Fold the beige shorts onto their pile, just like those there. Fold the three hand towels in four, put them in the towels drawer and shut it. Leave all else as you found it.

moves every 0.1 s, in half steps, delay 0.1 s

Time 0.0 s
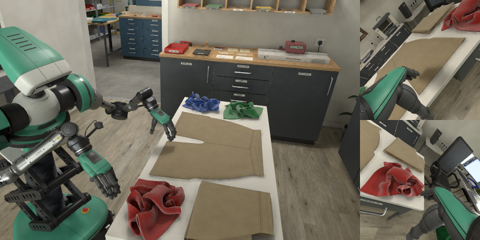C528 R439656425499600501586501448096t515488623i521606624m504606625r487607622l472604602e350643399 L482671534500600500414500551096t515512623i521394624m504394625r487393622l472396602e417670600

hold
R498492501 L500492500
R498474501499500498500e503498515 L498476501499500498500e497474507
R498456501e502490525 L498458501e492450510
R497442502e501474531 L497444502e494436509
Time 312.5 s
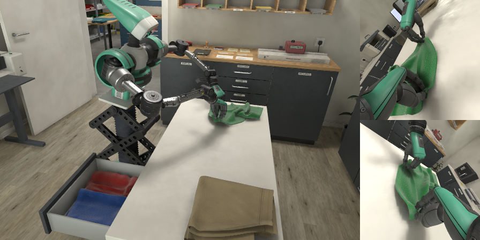C528 R559671589512599497567494574002t513533625i522550625m501550627r488547621l472549609e472622520 L566679640507600498460505592001t515464624i520447624m506451626r487453622l472451609e506605727

hold
hold
Li500513494
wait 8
R500496500500502500500 L497508502501498502500
R499492498 L496504500
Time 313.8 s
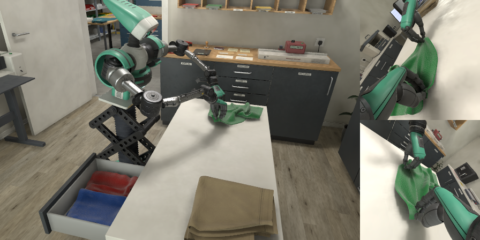C528 R559671589512599497567494574002t513533625i522550625m501550627r488547621l472549609e472621520 L566679640508600498460505592000t516464624i522447624m506451626r487453622l472451609e506605727

R496484498500504500500 L496494500500498500500
R492476498501508497500 L496480500499496498500
R489468498501512497500 L497466499498494497500
R488460496501514497500e492480484 L497454499500494496500
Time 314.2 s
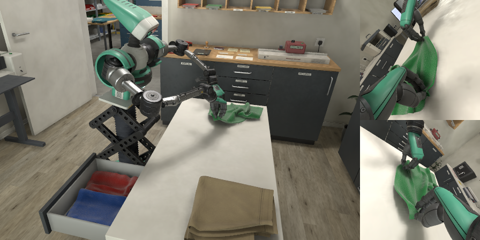C528 R558668589513599497570493571002t513533625i522550625m501551627r488547621l472549609e471620518 L565676640508600498458506590000t516464624i523447624m507450627r487453622l472451609e504604728

R485452495501514494500 L496446498498494494500
R482448490502516492500 L497440495497492492500
R481444489502516492500 L495438492496490493500
R481442486502516492500 L494434490496488493500
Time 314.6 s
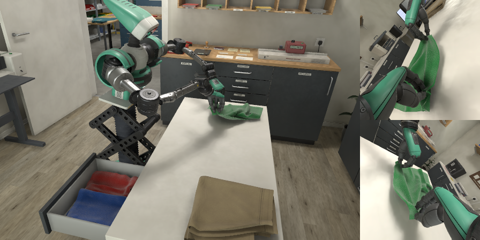C528 R555657587517598496577489562002t512533625i522550625m501551627r488547621l472549609e467616514 L565664639513599497453509588000t516464624i523447624m507450627r487453622l472451609e501602731

R480442484502516492500 L490436488496490493500
R479442482502518492500 L490436485497490492500
R479444482502518492500 L489438483496490491500
R481444481502516492500e484476482 L488438481495490492500
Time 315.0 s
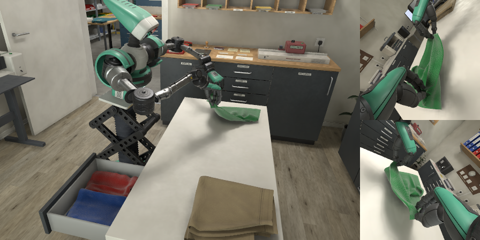C528 R551644584523597495584483552002t512533625i522550625m501551627r488547621l472549609e463613509 L563650636519598495447515583000t516464624i523447624m507450627r487453622l472451609e499600732

R481444481502516492500 L487438480496490493500
R481442481503518493500 L487438480496490493500
R483442480503516493500 L487438480496490491500
R484442482500514493500 L487436480496490491500
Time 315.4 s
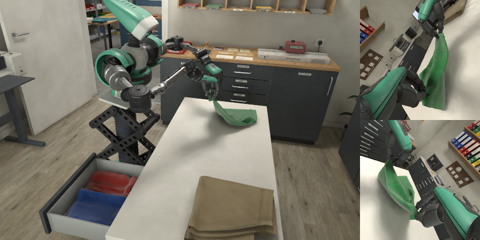C528 R547632580528596494588477540002t511533625i522550625m501551628r488547621l472549609e460609506 L561637632526596493442521579000t516464624i523447624m507450627r487453622l472451609e500598732

R485442484500512493500 L487436480496490493500
R485442484502508492500 L488438481496490493500e513484491
R485442484502506492500 L488438481496492493500e514480489
R484442482500506493500 L488438481496494493500
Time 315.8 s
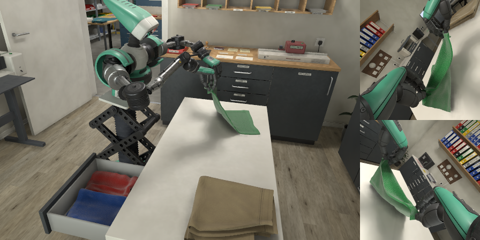C528 R544620576533594492590471533002t511534625i522550625m501551628r488547621l472549609e458604504 L558623628532594492438527573000t516464624i523447624m507450627r487453622l472451609e502595730

R485442484500508493500 L486438483496494493500
R485442484500508493500 L486438483496492493500
R485440484502506492500 L486438483494492494500
R485442484502506492500e488476493 L486438483493494493500
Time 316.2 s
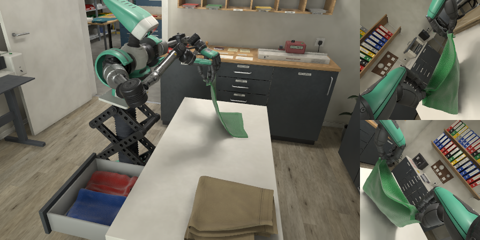C528 R541607572538592491589466528002t511534625i522550625m501551628r488547621l472549609e455600503 L556609624537592490435533569000t516464624i523447624m507450627r487453622l472451609e506592726

R488442484502506492500e488474493 L486438483495494492500
R488442484500506493500 L486438483496492493500
R486440483500508493500 L488436481496492493500
R486442483502508492500 L488438481496492493500
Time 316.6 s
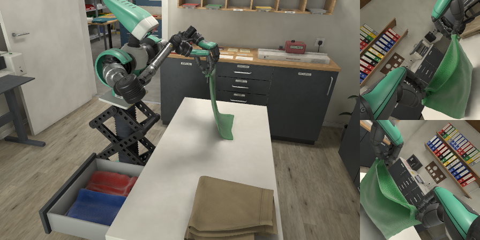C528 R538594569543590490588460524002t510534625i522550625m501551628r488547621l472549609e453595502 L553596620542590488434539564000t516464624i523447624m507450627r487453622l472451609e510587722

R486440483502506492500 L485438481496492493500e517468475
R488442484502506492500 L484438482495494492500
R488442484500506493500 L484438482495494492500
R488444484500506493500 L486440483496492493500
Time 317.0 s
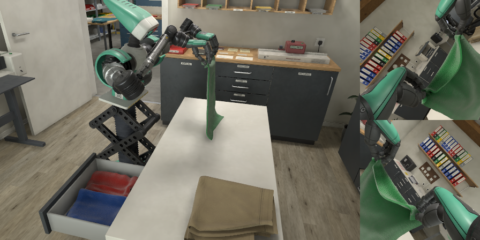C528 R536582565548587489587454519002t510534625i522550625m501552628r488548621l472549609e452591501 L550583616547587487433545559000t516464624i523447624m507450627r487453622l472451609e514581716

R490448485500506493500 L488448484497494495500
R493458485501506494500 L489456486497496495500
R495466492501504494500 L491464489497496495500
R494472494e496486500 L493470493497496495500
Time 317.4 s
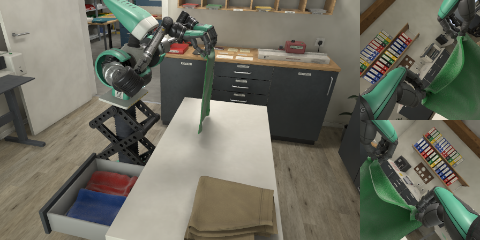C528 R534572562551585487586450515002t510534624i522550625m501552628r488548621l472549609e452588502 L547572613551585487432549555000t515463624i523447624m507450627r487453622l472451609e516576710

R497480495501502497500e496488500 L495480496
R498488497 L498488497499498498500
hold
hold
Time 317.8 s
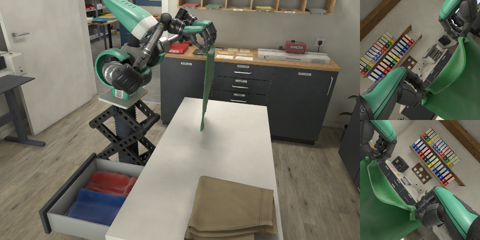C528 R534568561553584487585449514002t510534624i522550625m501552628r487548621l472549609e451586501 L547568612553584487432551553000t515463624i523447624m507450627r487453622l472451609e517574708

hold
hold
hold
hold
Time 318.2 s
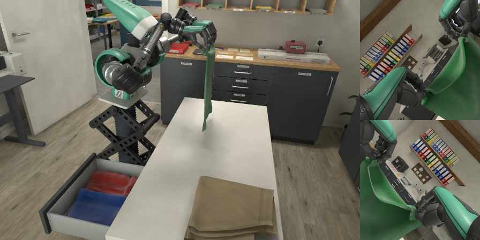C528 R534568561553584487585449514002t510534624i522550625m501552628r487548621l472549609e451586502 L547568612553584487432551553000t515463624i523447624m507450627r487453622l472451609e517574708

hold
hold
hold
hold
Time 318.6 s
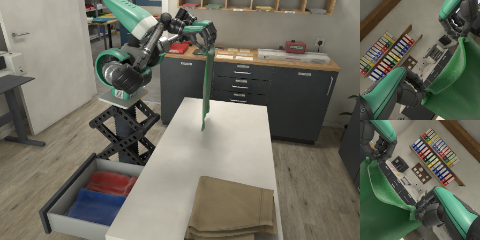C528 R534568561553584487585449514002t510534624i522550625m501552628r487548621l472549609e451586502 L547568612553584487432551553000t515463624i523447624m507450627r487453622l472451609e517574708

hold
hold
hold
hold
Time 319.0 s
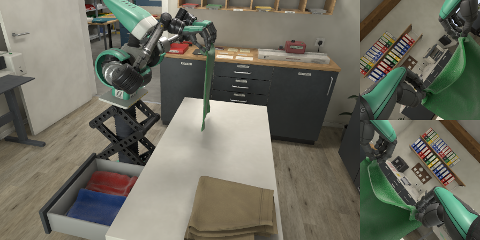C528 R534568561553584487585449514002t510534624i522550625m501552628r487548621l472549609e451586502 L547568612553584487432551553000t515463624i523447624m507450627r487453622l472451609e517574708

hold
hold
hold
hold
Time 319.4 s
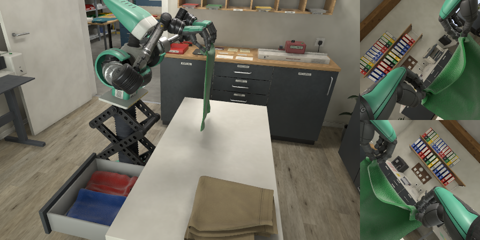C528 R534568561553584487585449514002t510534624i522550625m501552628r487548621l472549609e451586502 L547568612553584487432551553000t515463624i523447624m507450627r487453622l472451609e517574708

hold
hold
hold
hold
